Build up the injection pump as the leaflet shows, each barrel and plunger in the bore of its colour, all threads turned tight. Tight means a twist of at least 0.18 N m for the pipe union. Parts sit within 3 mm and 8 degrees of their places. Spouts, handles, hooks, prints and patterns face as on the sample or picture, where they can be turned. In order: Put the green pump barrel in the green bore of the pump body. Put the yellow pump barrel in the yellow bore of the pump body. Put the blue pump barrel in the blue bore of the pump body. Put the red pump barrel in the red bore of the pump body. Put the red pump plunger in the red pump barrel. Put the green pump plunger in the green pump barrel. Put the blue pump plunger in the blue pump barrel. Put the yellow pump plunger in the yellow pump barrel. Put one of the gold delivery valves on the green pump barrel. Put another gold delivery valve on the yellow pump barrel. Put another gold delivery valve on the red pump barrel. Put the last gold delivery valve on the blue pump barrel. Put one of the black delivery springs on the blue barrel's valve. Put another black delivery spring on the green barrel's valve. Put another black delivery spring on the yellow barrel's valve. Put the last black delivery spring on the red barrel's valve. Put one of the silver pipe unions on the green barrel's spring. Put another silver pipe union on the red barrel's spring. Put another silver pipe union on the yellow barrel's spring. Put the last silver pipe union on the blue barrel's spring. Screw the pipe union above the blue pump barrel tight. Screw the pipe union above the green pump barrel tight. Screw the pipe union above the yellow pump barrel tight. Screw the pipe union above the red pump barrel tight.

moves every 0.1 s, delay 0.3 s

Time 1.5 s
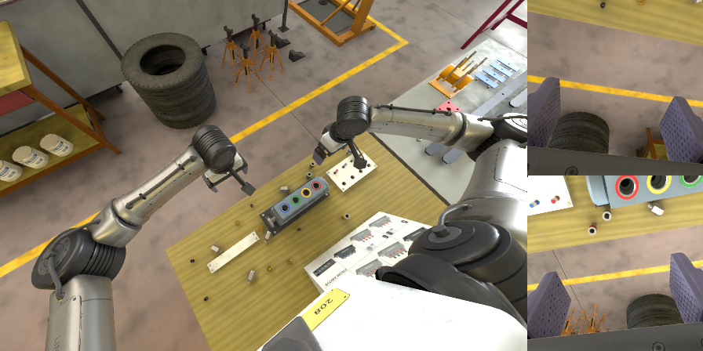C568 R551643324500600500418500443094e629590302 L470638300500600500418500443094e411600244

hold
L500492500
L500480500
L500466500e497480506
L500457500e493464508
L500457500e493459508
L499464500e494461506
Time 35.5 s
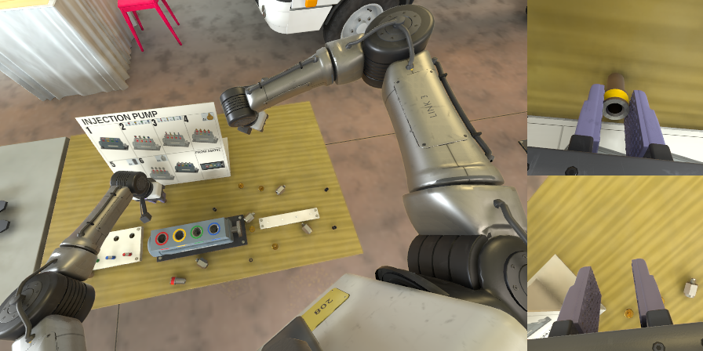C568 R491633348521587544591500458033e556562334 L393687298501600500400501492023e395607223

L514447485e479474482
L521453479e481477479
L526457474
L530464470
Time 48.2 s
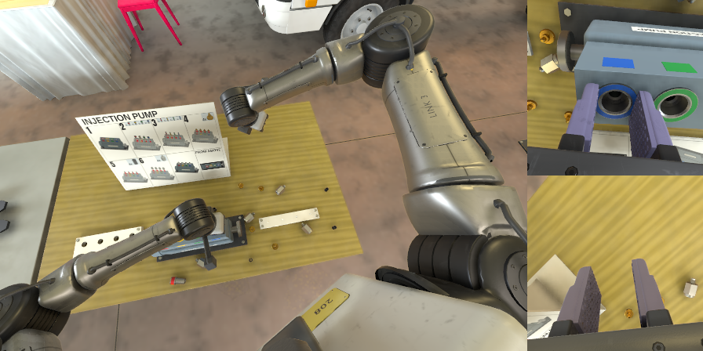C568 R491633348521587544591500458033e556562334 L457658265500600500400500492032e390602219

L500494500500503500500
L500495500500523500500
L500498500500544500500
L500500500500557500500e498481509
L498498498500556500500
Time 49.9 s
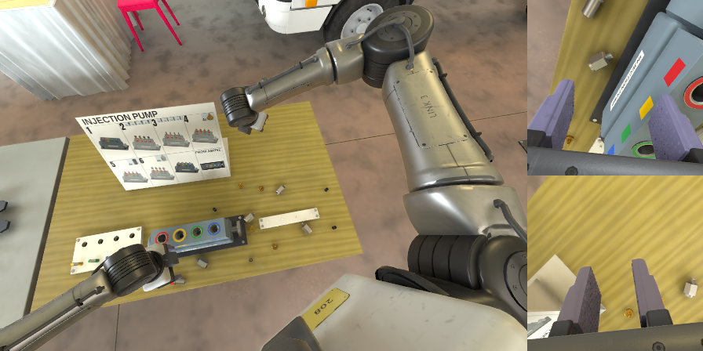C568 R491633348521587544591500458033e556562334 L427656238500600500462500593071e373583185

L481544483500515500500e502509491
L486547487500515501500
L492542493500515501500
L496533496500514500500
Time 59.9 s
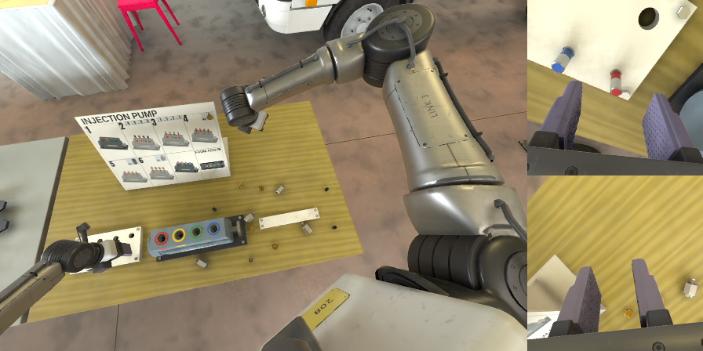C568 R491632348521587544591500458033e557561334 L373680246500600500589500546059e372580184

L500509501501500500460
L500517501501500500460
L501517500
L501512500500500500460
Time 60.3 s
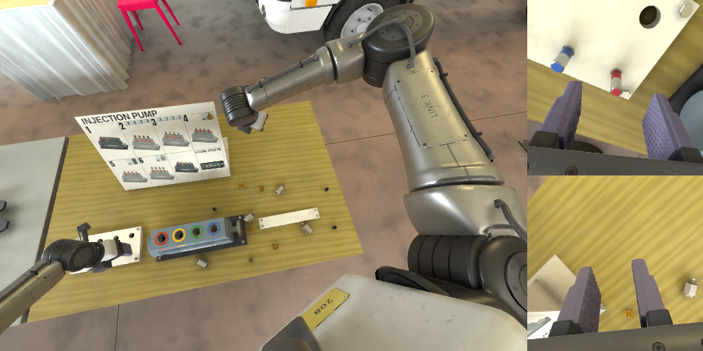C568 R491633348521587544591500458033e557561334 L373680245500600499589500546059e372580184

L499506500500499500460
L499502500500499500462
hold
hold
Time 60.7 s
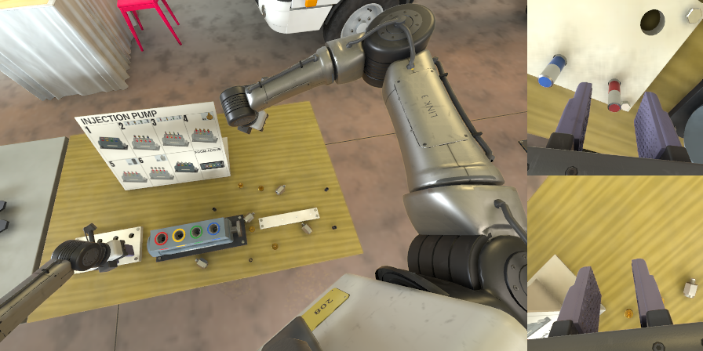C568 R491633348521587544591500458033e556561334 L373686246500600500589500546038e373583186

hold
hold
L500486500
L501470500500499500500e496481490
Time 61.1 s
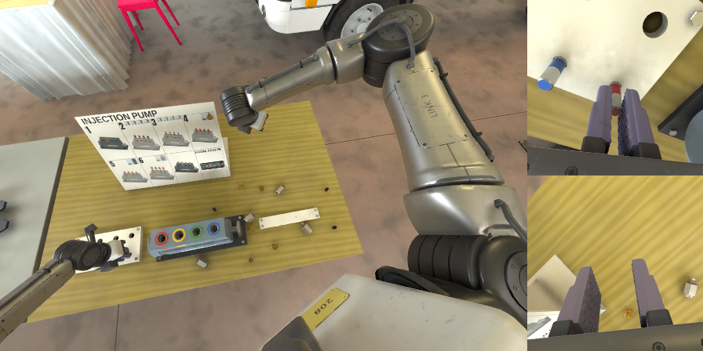C568 R491633348521587544591500458033e557561334 L373686246500600500588500547010e373584186

L503454501500493501500e495472486
L507448502500485500500
L515446504500481500500
L524449506500480499500
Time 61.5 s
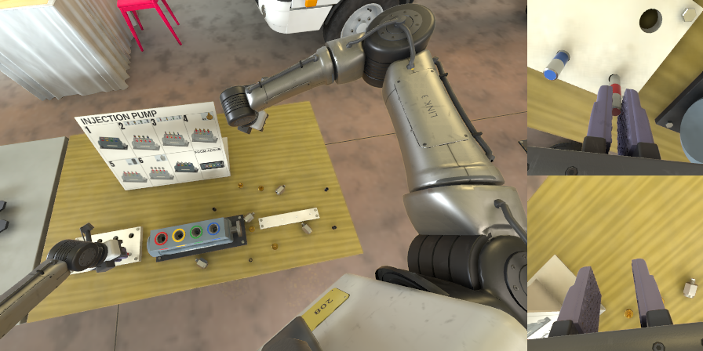C568 R491633348521587544591500458033e556561334 L373683246500600500588500547010e372580184

L533454509500481500500
Re500499500 L540461511500481500500e500482505
L546469512500481500500e501484515
L550476513500480499500
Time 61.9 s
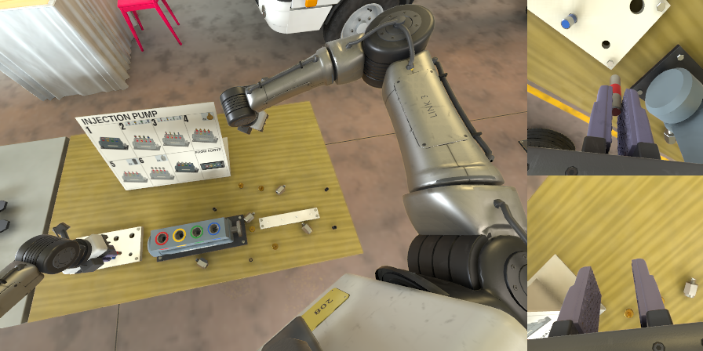C568 R491633348521587544591500458033e556562334 L379660247500600501575500566010e371570178

L553484514500480499500
L553491514500480499500
L545500512499480500500
L534507509500481500500
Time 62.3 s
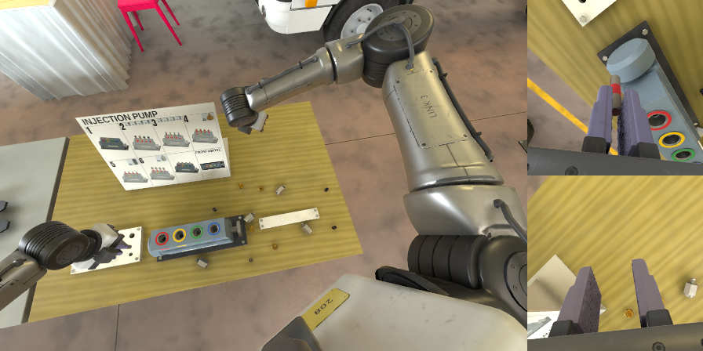C568 R491633348521587544591500458033e556562334 L396646252499600501554500584010e372565182

L519507505500488500500
hold
hold
hold
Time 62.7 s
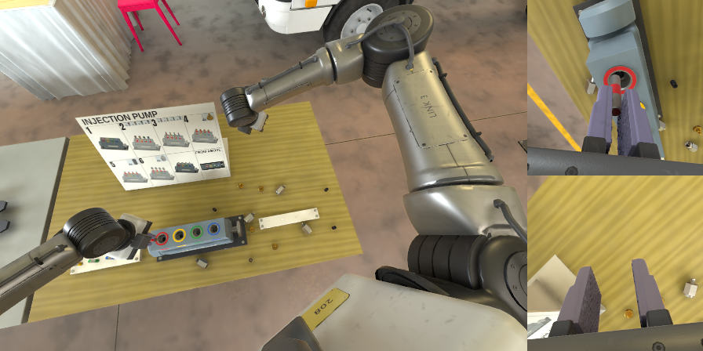C568 R491633348521587544591500458033e556562334 L415645257499600500529500596010e373566194

hold
hold
L499502501
L499505501
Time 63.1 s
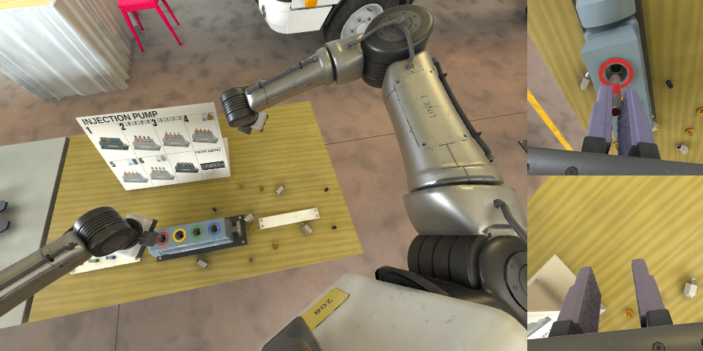C568 R491633348521587544591500458033e556562334 L417646257499600500525500597010e374567196

L500512501
L500517500e501505505
L501519500
L500518500
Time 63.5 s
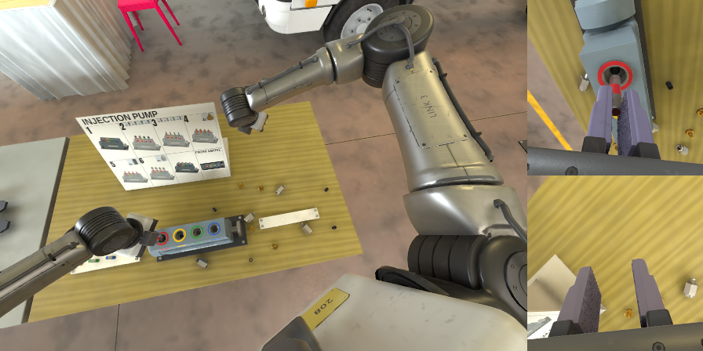C568 R491633348521587544591500458033e556562334 L416648257499600500525500597010e374567196

L500516500
L500514500
L500509500
hold
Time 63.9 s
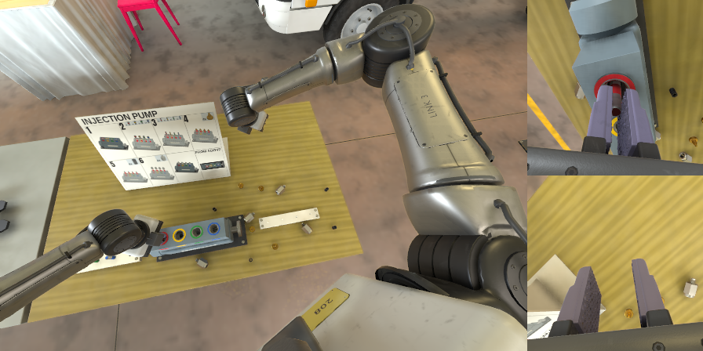C568 R491633348521587544591500458033e556562334 L417655257499600500525500597010e374570198

hold
hold
L500500500500500500510
hold
hold
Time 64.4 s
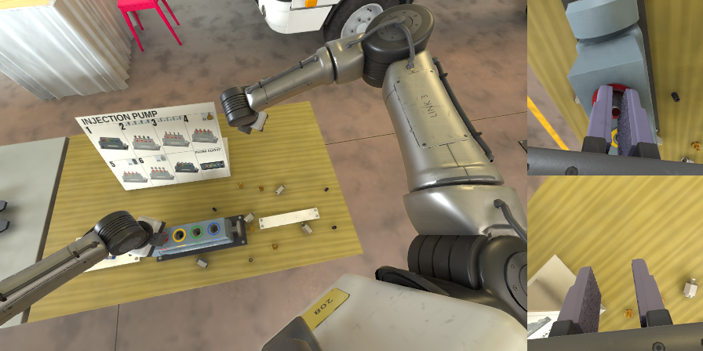C568 R491633348521587544591500458033e556562334 L417658257499600500525500597010e375573199

hold
hold
hold
hold
hold
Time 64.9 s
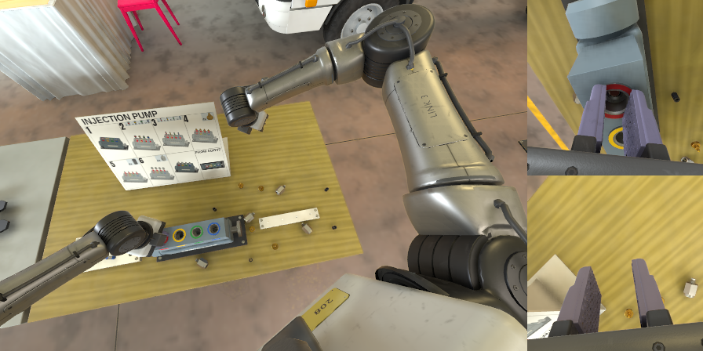C568 R491633348521587544591500458033e556562334 L417658257499600500525500597020e375573199

L500497500500500500539
L497494499
L480492495
L460492490
L448495487
L447499487
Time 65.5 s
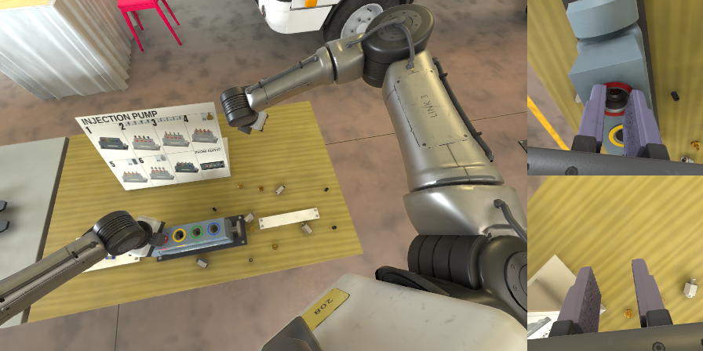C568 R491633348521587544591500458033e556562334 L417657257499600500525500597020e374572199

L447503488e497497474
L447505488e498498478
L447507487500500500500e499501481
L448509487e499503482
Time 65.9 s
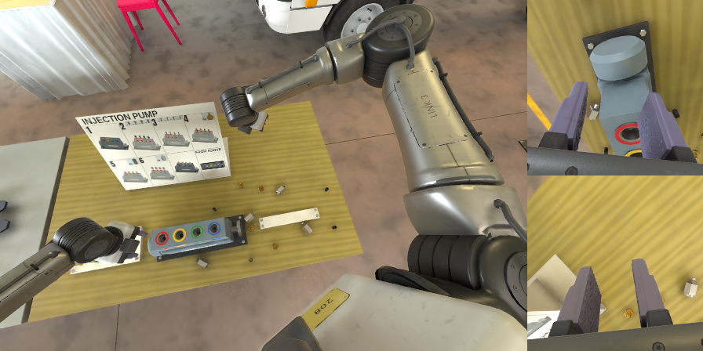C568 R491633348521587544591500458033e557562334 L401655253499600500525500597050e372570186

L449511488e500505487
L449515488500500500500e500508493
L450517488e500509500
L452523489
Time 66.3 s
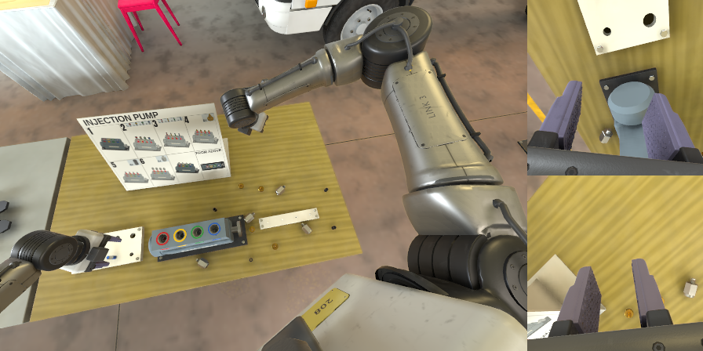C568 R491634348521587544591500458033e556562334 L376659248500600500525500597059e371571177

L457528490
L464534492
L476536494
L487532497
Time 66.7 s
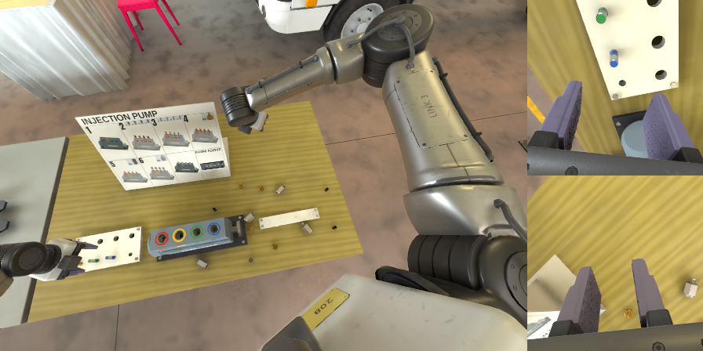C568 R491633348521587544591500458033e556561334 L356665243500600500525500597059e371574176

L496520499
hold
hold
hold
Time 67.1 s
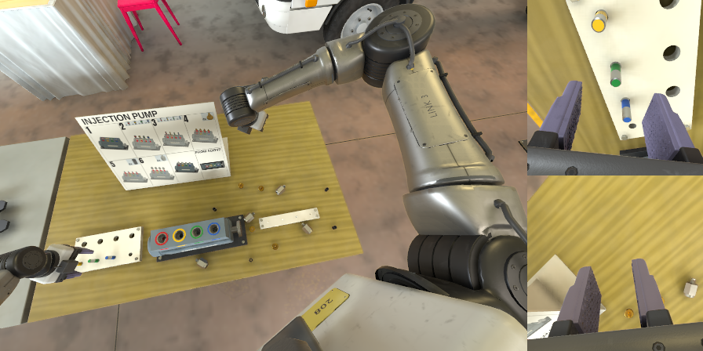C568 R491633348521587544591500458033e556561334 L344678240500600500525500597059e373583181

L500509501500500500460
L500517501500500500460e503508510
L500518501499500500460
L500511501500500500460
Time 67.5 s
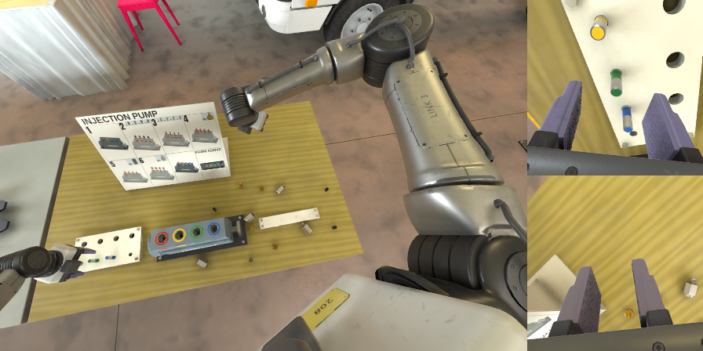C568 R491633348521587544591500458033e556561334 L344680240500600500525500597059e373584182

L500506500500499500460
L500502500500499500465
hold
hold
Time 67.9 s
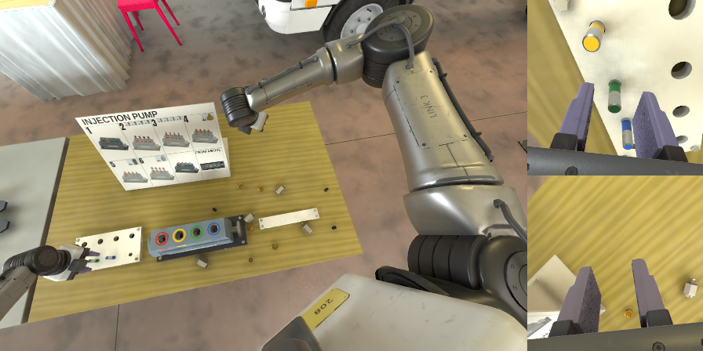C568 R491633348521587544591500458033e556562334 L344687241500600500525500597035e374588185

hold
hold
L500485500
L501469500
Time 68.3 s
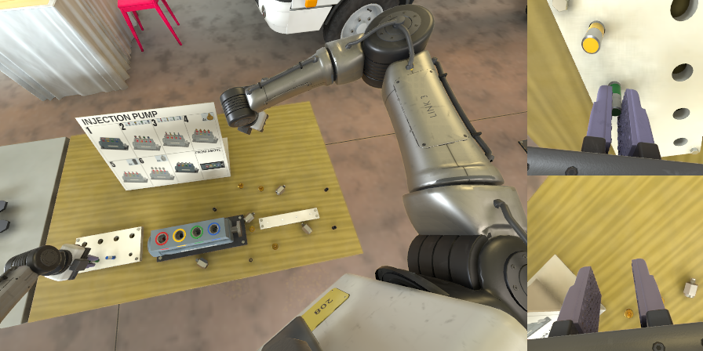C568 R491633348521587544591500458033e556562334 L344687241500600500524500597010e374588186

L506454502500497500500
L514450503500494500500e494468480
L527451506500492500500e495469483
L537457508500491499500e497475486
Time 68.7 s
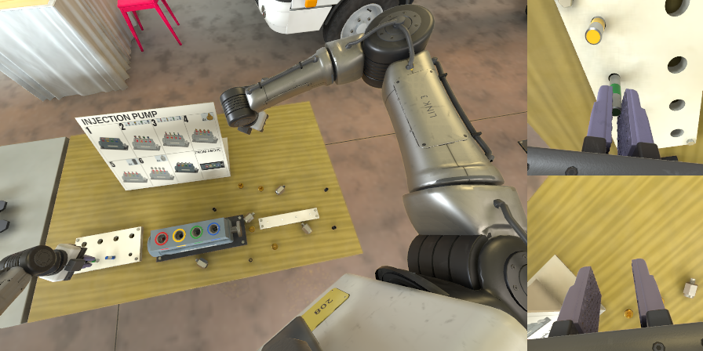C568 R491633348521587544591500458033e556562334 L344681241500600500524500597010e373585183

L546464510500491499500e499480488
L550470511500491499500e499483495
L553476512500491500500
L555480512499491500500
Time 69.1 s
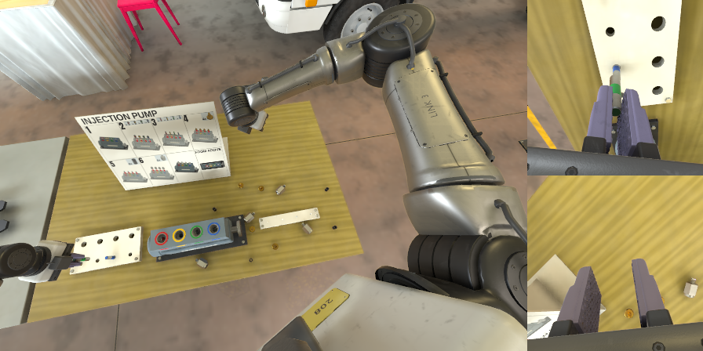C568 R491632348521587544591500458033e557561334 L354661243500600500514500599010e371572175

L556483512499491499500
L557486513500491499500
L557488512500491500500e501495521
L557490512500491500500e502494527
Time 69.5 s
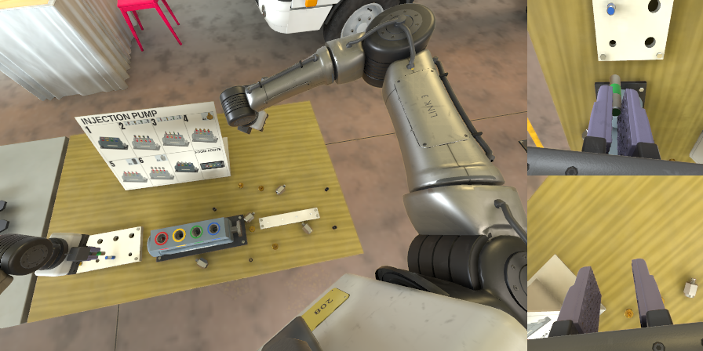C568 R491632348521587544591500458033e556561334 L375650247499600500502500600010e371566175

L557492513500491499500e503495531
L557494513500491499500e505500535
L558495512500491500500e507500539
L558497512500491500500e510503543
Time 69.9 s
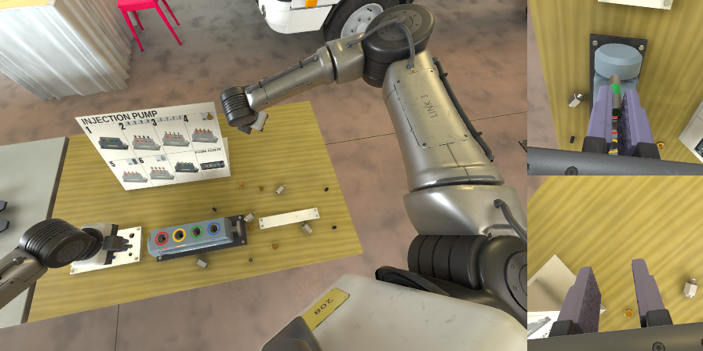C568 R491633348521587544591500458033e556562334 L398646252499600500489500599010e372565183

L558499513500492500500e514504548
L556502512500491499500e516506547
L548504511500491499500e516508541
L536507508500492499500
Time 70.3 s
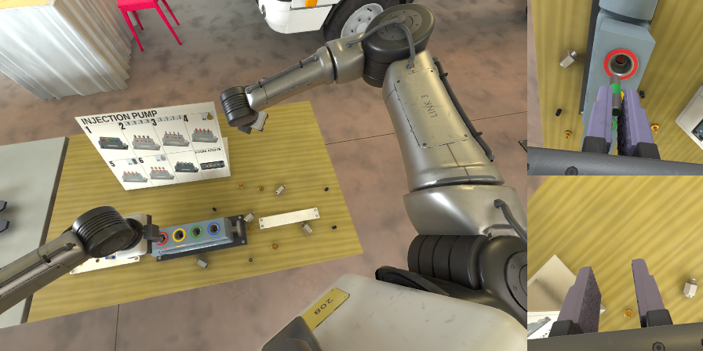C568 R491633348521587544591500458033e556561334 L422643257499600500476500597010e375564199

L520505504500495500500
hold
hold
hold
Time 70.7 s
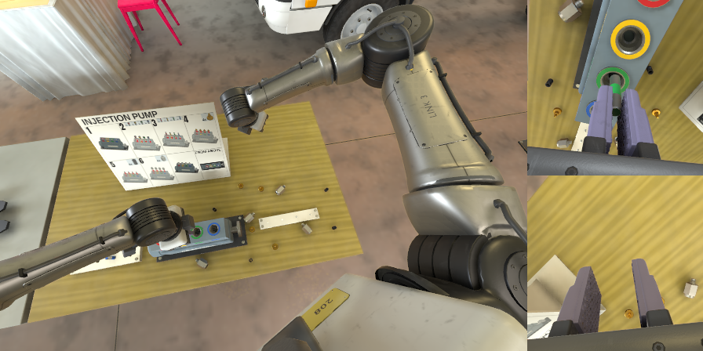C568 R491633348521587544591499458033e556562334 L442645261500600500465500594010e381568216

hold
hold
L500503501
L500507502
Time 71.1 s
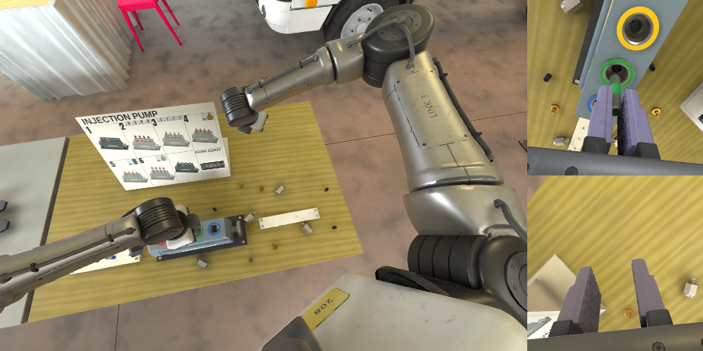C568 R491633348521587544591500458033e556562334 L444646262500600500463500593010e382569218

L500513502
L500518501
L500519500
L500517500
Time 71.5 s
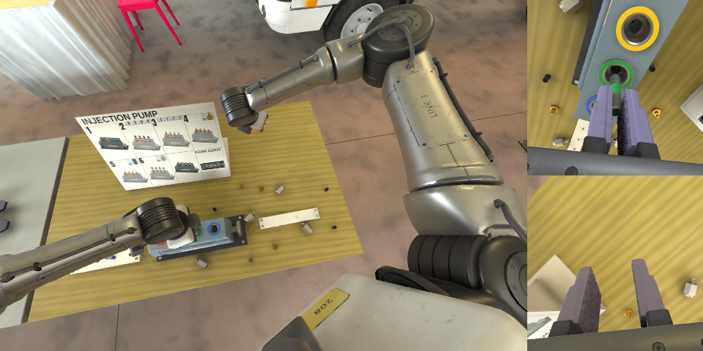C568 R491633348521587544591500458033e556562334 L444647262500600500463500593010e382570218

L500516500
L500514500
L500509499
hold
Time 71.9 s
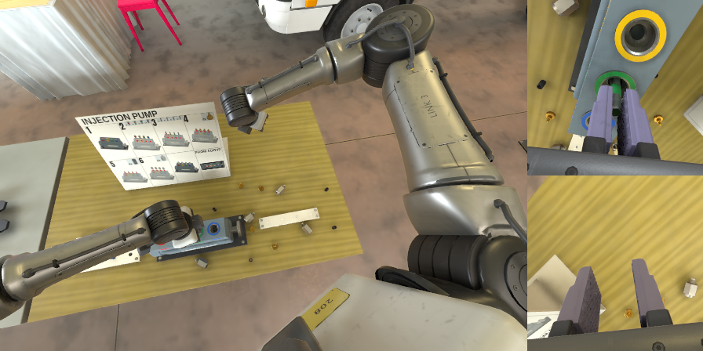C568 R491633348521587544591500458033e556562334 L444654262500600500463500593010e383574219

hold
hold
L500500500500500500510
hold
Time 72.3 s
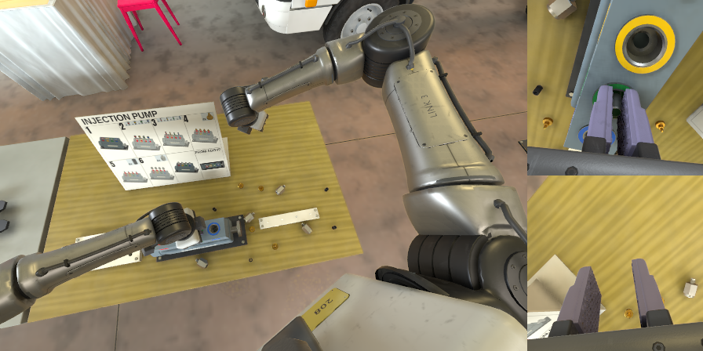C568 R491633348521587544591500458033e556562334 L443658262500600500463500593010e383577219

hold
hold
hold
hold
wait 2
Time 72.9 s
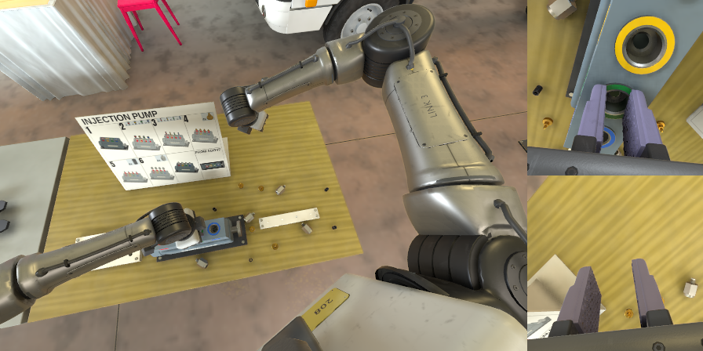C568 R491633348521587544591500458033e556562334 L443658262500600500463500593020e383577219

L500497501500500500539
L497493500
L481485496
L463479491e483478468
L450482488e480479457
L445490487e482484454
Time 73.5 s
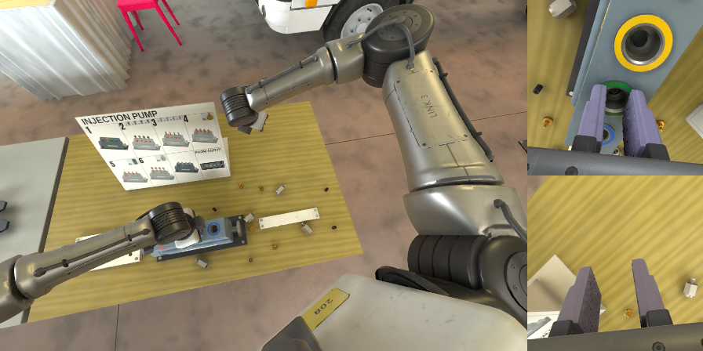C568 R491633348521587544591500458033e556562334 L443657262500600500463500593022e383576219

L444497487
L444500487
L443503487
L444505487
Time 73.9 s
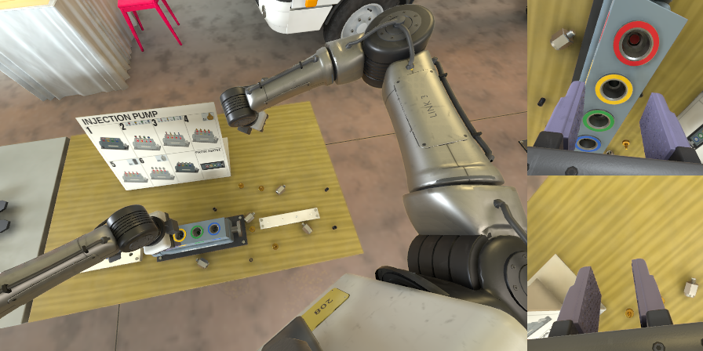C568 R491633348521587544591500458033e556562334 L425650258500600500463500593059e376569203

L444508487e496501469
L445511487e498502476
L445514488e498502480
Re500503500 L447518488e499506485
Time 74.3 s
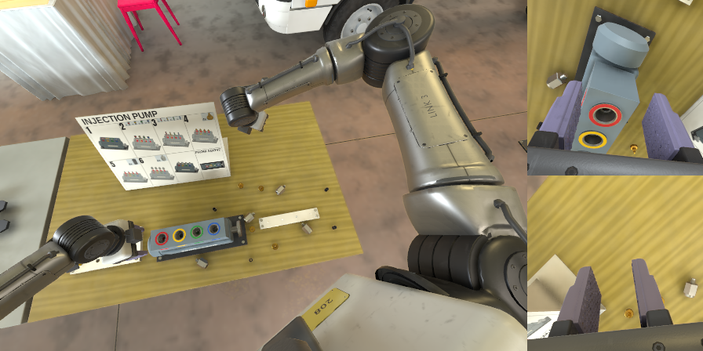C568 R491633348521587544591500458033e556562334 L402651253500600500463500593059e372568186

L449523488e500511490
L452528489e501512495
L458537491e501516506
L465542493
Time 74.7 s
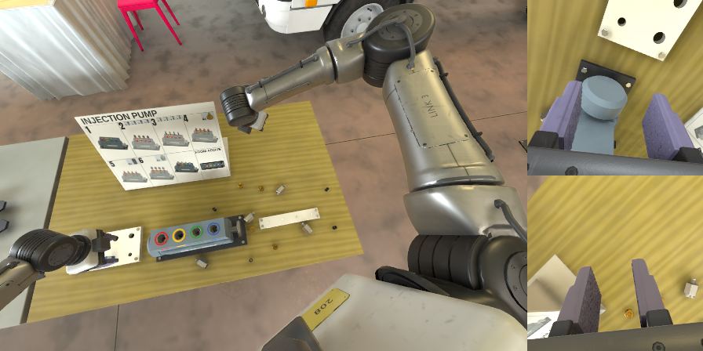C568 R491632348521587544591499458033e557561334 L379656248500600500463500593059e371568178

L478541495
L489533497
L496521500
hold
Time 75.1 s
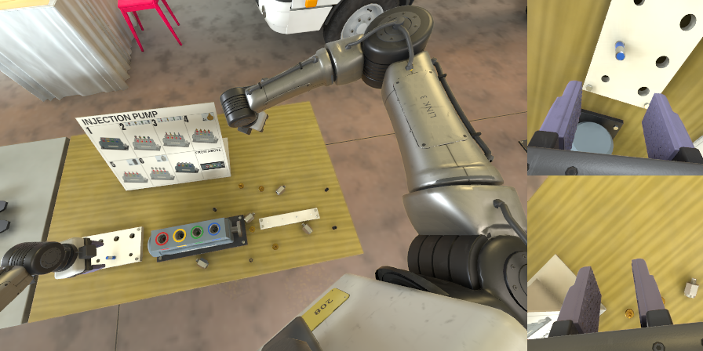C568 R491633348521587544591499458033e557562334 L361671244500600500463500593059e372576179

L501501501
hold
L501502500500500500460
L500509500500500500460
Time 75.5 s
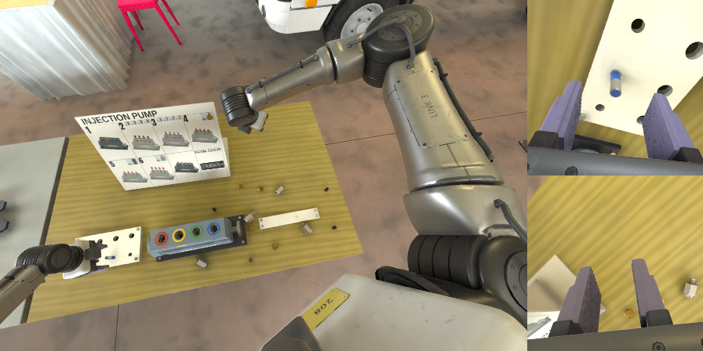C568 R491633348521587544591500458033e557562334 L358680243500600500463500593059e372581182

L500516500500500500460
L500516501
L500512501501500500460
L500506501501500500460
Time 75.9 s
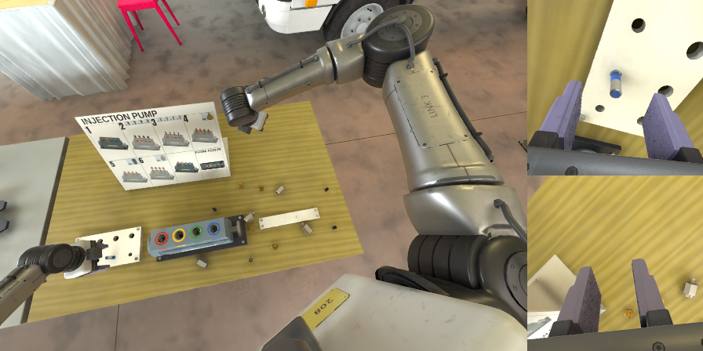C568 R491633348521587544591500458033e557562334 L358681243500600500463500593059e373582182

L500502499500500500463
hold
hold
hold
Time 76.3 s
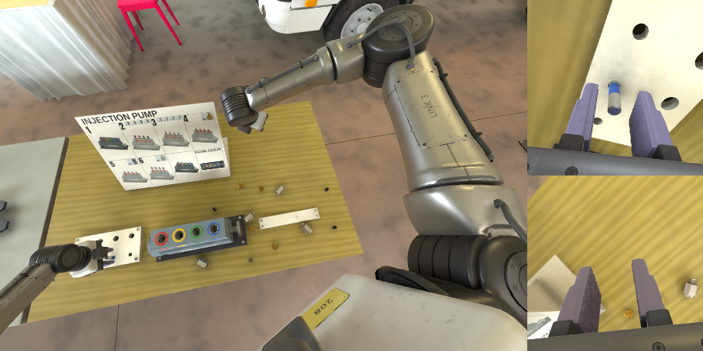C568 R491633348521587544591500458033e557562334 L359687243500600500463500593028e373586184

hold
L500485501
L501469501e496480490
L504455501e495472484
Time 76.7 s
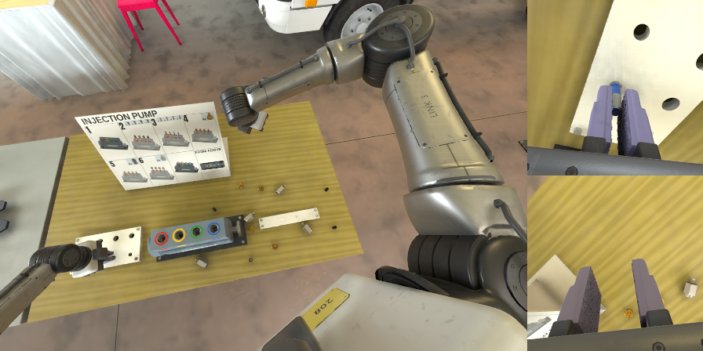C568 R491633348521587544591500458033e557562334 L358687243500600500463500593010e373585184

L509451502e496472482
L519451504e497474483
L528454506e498477487
L536460508e499482492
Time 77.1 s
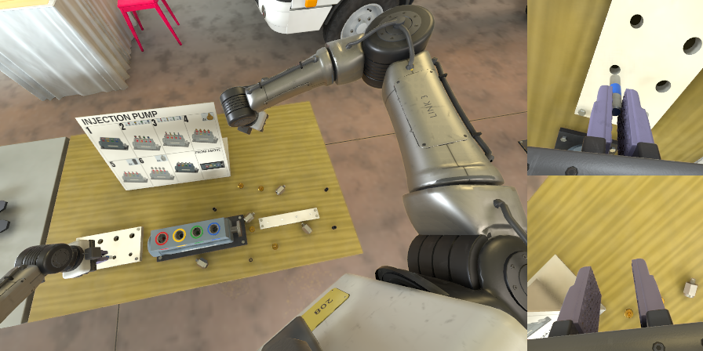C568 R491633348521587544591500458033e557562334 L359676243500600501463499593010e372579180

L541465510e499485499
L545470511e500487504
L548476511e500490509
L551479511e501490516
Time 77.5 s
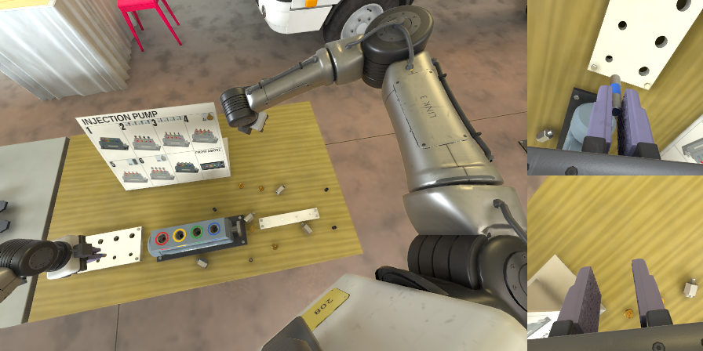C568 R491633348521587544591500458033e556562334 L370658246500600500463499593010e371570175

L552483512e501492520
L553486512e502493525
L552488512e504494531
L552490512
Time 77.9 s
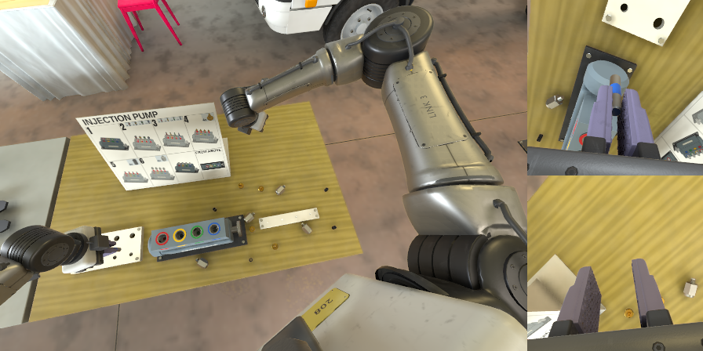C568 R491633348521587544591500458033e556562334 L389647250500600500463499593010e371565178

L553492513
L554495512
L555497512
L554499512e516502547
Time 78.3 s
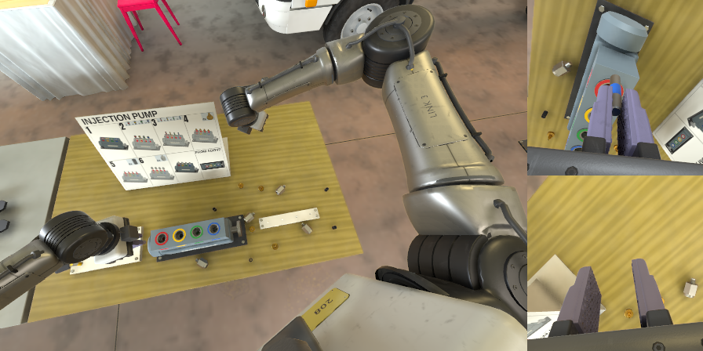C568 R491633348521587544591500458033e556562334 L410641255500600500463500593010e373562190

L554501512e519503548
L554505512e523505550
L552509512
L542512510
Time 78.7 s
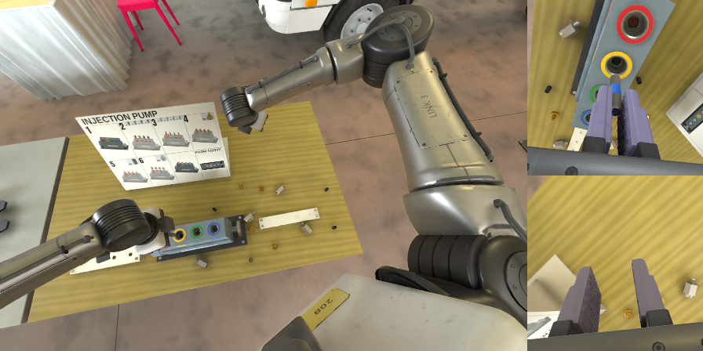C568 R491633348521587544591500458033e556562334 L433640260500600500463500593010e377563208

L529517507
L515511502
hold
hold
